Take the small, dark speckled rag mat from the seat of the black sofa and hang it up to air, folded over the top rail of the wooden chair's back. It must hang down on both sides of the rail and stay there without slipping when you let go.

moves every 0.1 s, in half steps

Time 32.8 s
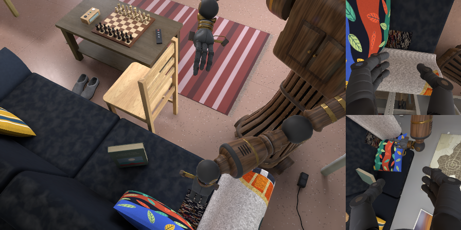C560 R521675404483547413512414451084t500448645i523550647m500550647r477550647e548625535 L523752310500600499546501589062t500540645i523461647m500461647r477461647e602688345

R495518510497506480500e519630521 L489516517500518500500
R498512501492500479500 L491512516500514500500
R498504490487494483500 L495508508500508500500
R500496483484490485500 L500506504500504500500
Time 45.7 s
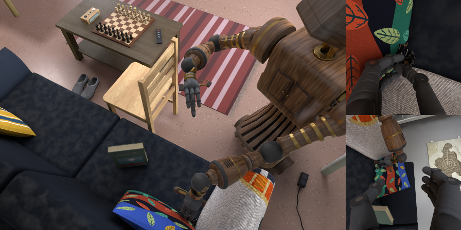C560 R519731394506514401494401485084t500448645i523550647m500550647r477550647e559752520 L512800297482593467545537581000t500488638i523492642m500473647r477488643e602750349

R501466502e500468500 L500466500e500468500
R501458502e498460501 L503458501500500500500e501464502
R500450500e496454500 L501448502e501460502
R502452499e497458499 L500452500e500458500
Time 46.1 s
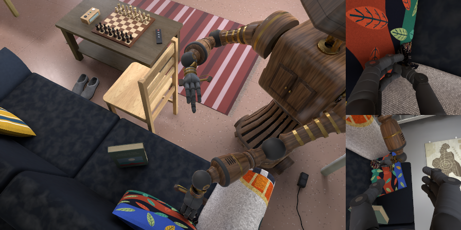C560 R519721394506515401494401485084t500448645i523550647m500550647r477550647e559743520 L512790297482593467545537581000t500487637i523492642m500475646r477488643e602742349

R502460499e499462498 L500458500m500516495e500460500
R500462500e500462500 L500462500e500462500
R500460500e498460501 L500460500e500462500
R501460502e500462500 L500462500e500462500
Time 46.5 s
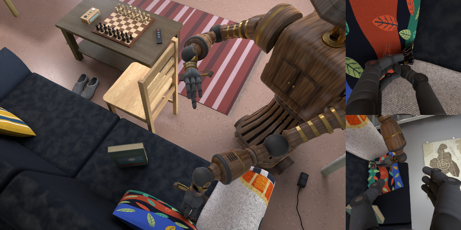C560 R519712394506515401494401485084t500448645i523550647m500550647r477550647e558735520 L512781297482593467545537581000t500487637i523492642m500475646r477488643e602733349

R500462500e500464500 L500464500e500462500
R500464500e501464497 L500462500e501464502
R502460499e499462498 L500458500e501462502
R503462501e500462500 L503460501e501462502
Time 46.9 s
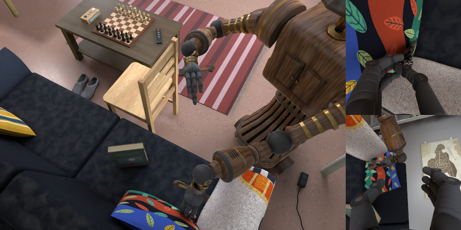C560 R519704394506515401494401485084t500448645i523550647m500550647r477550647e558726520 L512773297482593467545537581000t500487637i523492642m500475647r477488643e602725349

R501460502e500460500 L500458500e501462502
R500462500e500462500 L500460500e500462500
R500462500e501464497 L500460500e500462500
R502460499e500462500 L503458501e501462502
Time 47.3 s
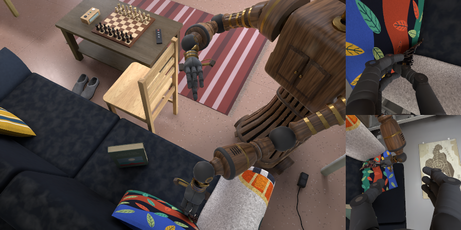C560 R519696394506515401494401485084t500448645i523550647m500550647r477550647e558718520 L512765297482593467545537581000t500486637i523492642m500475647r477488643e602717349

R503460501e500460500 L501456502e501462502
R501462502e500462500 L500460500e500462500
R500464500e501464497 L500466500e500462500
R500464500e501464497 L500468500e502462499
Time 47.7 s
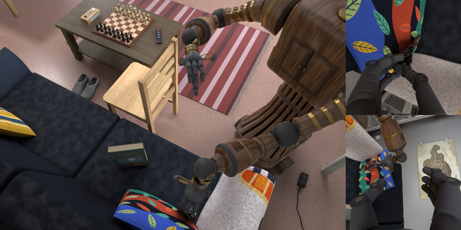C560 R519687394506514401494401485084t500448645i523550647m500550647r477550647e559709520 L512756297482593467545537581000t500487637i523492642m500475646r477488643e602708349

R500470500e504466499 L500470500e502462499
R501480502e506476498 L502480499e502470499
L502490499
R500498500
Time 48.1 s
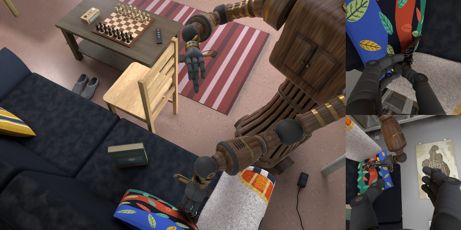C560 R519684395506514401494401485084t500448645i523550647m500550647r477550647e560704520 L513753297482593467545537581000t500487637i523492642m500475646r477488643e602702349

hold
hold
hold
L501498502
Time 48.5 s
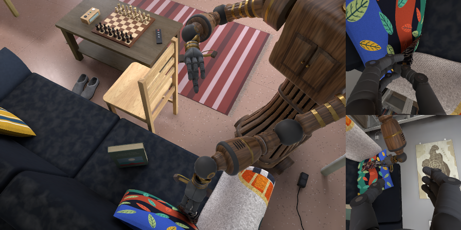C560 R519684394506514401494401485084t500448645i523550647m500550647r477550647e559704520 L512753297482593467545537581000t500486637i523492642m500475646r477488643e602702349

hold
hold
L500498500
hold
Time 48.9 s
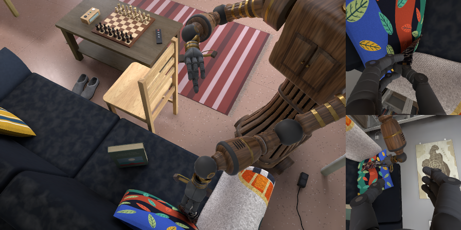C560 R519684394506514401494401485084t500448645i523550647m500550647r477550647e559704520 L512753297482593467545537581000t500487637i523492642m500475646r477488643e602702349

hold
hold
hold
hold
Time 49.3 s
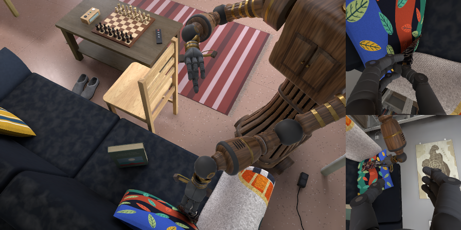C560 R519684394506514401494401485084t500448645i523550647m500550647r477550647e559704520 L512753297482593467545537581000t500487637i523492642m500475646r477488643e602702349

hold
hold
hold
hold
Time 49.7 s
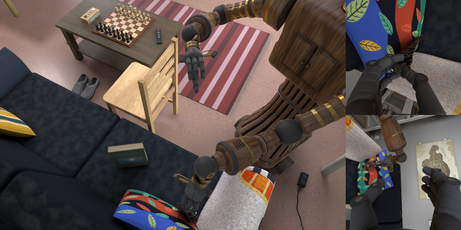C560 R519684394506514401494401485084t500448645i523550647m500550647r477550647e559704520 L512753297482593467545537581000t500486637i523492642m500475646r477488643e602702349

hold
hold
hold
hold
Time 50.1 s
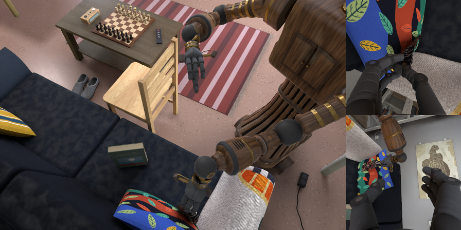C560 R519684394506514401494401485084t500448645i523550647m500550647r477550647e559704520 L512753297482593467545537581000t500487637i523492642m500475646r477488643e602702349

hold
hold
hold
hold
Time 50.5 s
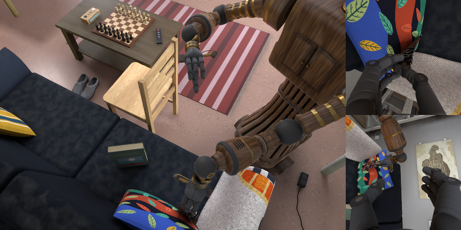C560 R519684394506514401494401485084t500448645i523550647m500550647r477550647e559704520 L512753297482593467545537581000t500486637i523492642m500475646r477488643e602702349

hold
hold
L500496500
R499500498498498501500 L494486502503504503500
R498500494496496500500 L487472505507508506500
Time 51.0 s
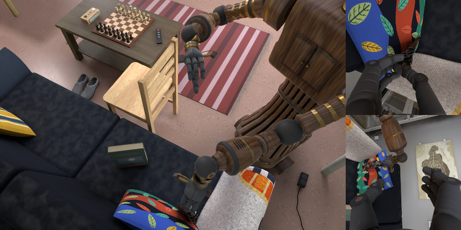C560 R518684394507513401495401486084t500448645i523550647m500550647r477550647e559705519 L511751297480593469546537581000t500487637i523492642m500475646r477488643e602702349

R496500491492496497500 L479452508510514509500
R495502487490494495500 L471434513513518512500
R492504484488490496500 L468420517515524516500
R490504480483490496500 L465410520515528518500
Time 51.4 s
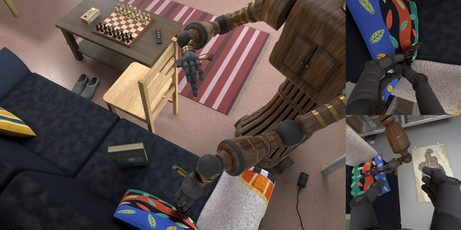C560 R517685391513505401492400494084t500448645i523550647m500550647r477550647e561713511 L505736301467593482555534576000t500487637i523492642m500475646r477488643e601700347

R489504476481488494500 L467408521513530518500
R488504475480488493500 L472406521512530519500
R488504475478488493500 L479406523510530520500
R488504475478488493500 L482404526508532521500
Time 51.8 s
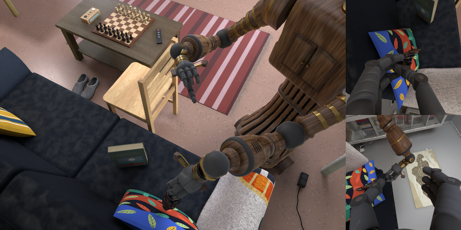C560 R514685385522488403487401510084t500448645i523550647m500550647r477550647e563722496 L498715306451587499566538565000t500486637i523492642m500475647r477488643e599695343

R488504475480486493500 L485408527506532521500
R488504475481486494500 L488408526506532521500
R488506475479488495500 L494412528503532520500
R490506474478488493500 L498410529502530521500
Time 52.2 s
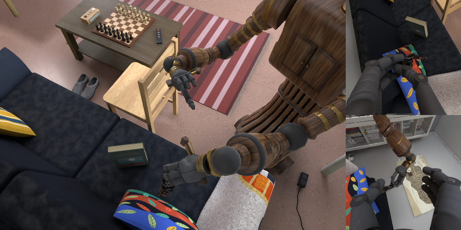C560 R512686380531471409480405524084t500448645i523550647m500550647r477550647e563726480 L496695313440578515573547549000t500487637i523492642m500475647r477488643e598691339

R490504474480488493500 L503410531500530522500
R488504475481488494500 L505412530498532522500
R487504473481488494500 L510414531498532522500
R487504473480488493500 L512416532498532522500
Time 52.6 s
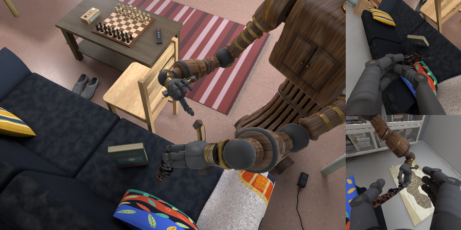C560 R509687374537456418473411536084t500448645i523550647m500550647r477550647e561727466 L497675320432568529574561530000t500486637i523492642m500474647r477488643e597688337

R490504474480486493500 L516420530495532521500
R490504474478486493500 L520422531495530521500
R489504472479488495500 L523424532493530522500
R489504472481488494500 L525426531493530522500
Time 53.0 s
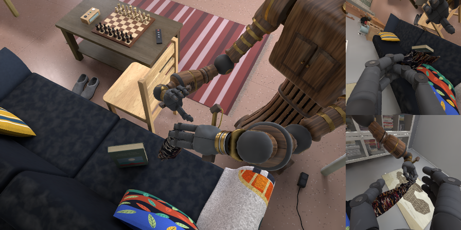C560 R507688368542441431464419547084t500448645i523550647m500550647r477550647e558723452 L502658327430558542567574510000t500486637i523492642m500474647r477488643e596684334

R488504475483488494500 L529430532493528522500
R491504478483490494500 L532430533491528523500
R493502481485492495500 L536432533489530521500
R494502485488492496500 L538434533489530521500
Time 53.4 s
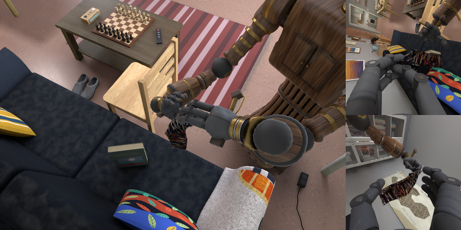C560 R505689364544431442457427553084t500448645i523550647m500550647r477550647e553716441 L509643334432550553554584491000t500487637i523492642m500475646r477488643e596680332

R496500489493494498500 L540438532490530523500
R497500493496498500500 L540442532490528523500
L539450530491526521500
L538456526489524517500
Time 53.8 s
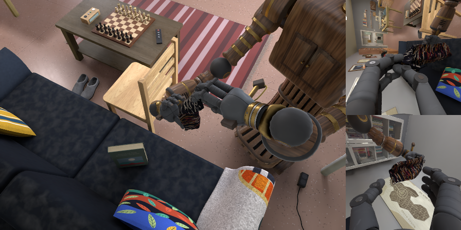C560 R504689363545429446456429555084t500448645i523550647m500550647r477550647e551713437 L518631342436544563536590474000t500486637i523492642m500475646r477488643e595677330

L528468517492516512500
L516482509497510508500
L507494502
hold
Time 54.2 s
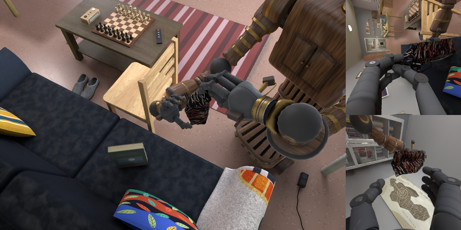C560 R504689363545429445456429555084t500448645i523550647m500550647r477550647e551713437 L521627343438542566529591469000t500486637i523492642m500474647r477488643e595676328

hold
R501498502 L499498503
hold
hold
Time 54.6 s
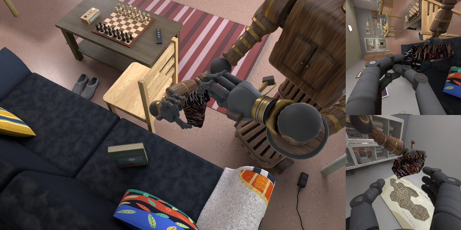C560 R504689363545429445456429555084t500448645i523550647m500550647r477550647e551713437 L521627343438542566529591469000t500487637i523492642m500475646r477488643e595675328

hold
L503498501
hold
hold
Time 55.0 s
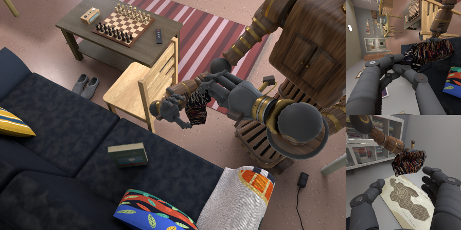C560 R504689363545429445456429555084t500448645i523550647m500550647r477550647e551713437 L521627343438542566529591470000t500486637i523492642m500474646r477488643e595675328

hold
hold
hold
hold
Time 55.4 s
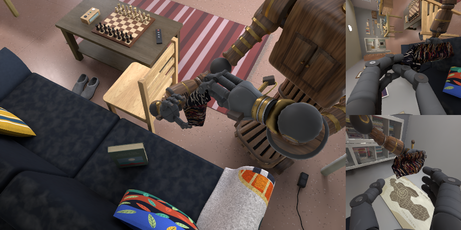C560 R504689363545429445456429555084t500448645i523550647m500550647r477550647e551713437 L521627343438542566529591470000t500486637i523492642m500474647r477488643e595675329

hold
hold
hold
hold
